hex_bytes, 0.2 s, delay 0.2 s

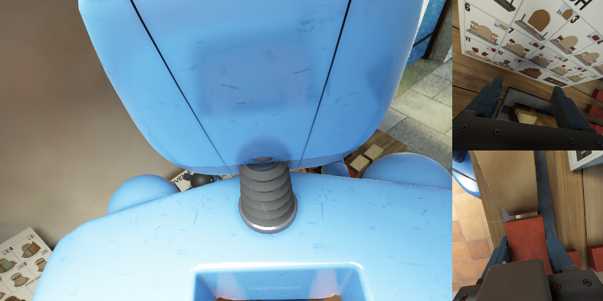R 210 995 767, -20 97 -13, -57 0 82, 55. L -206 951 633, 1 91 42, 61 -34 72, 78. Base. Camera 1194, -12 74 66, 99 16 0

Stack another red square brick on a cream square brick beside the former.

81A8008668168138058BD8008008008008008002C8800800800
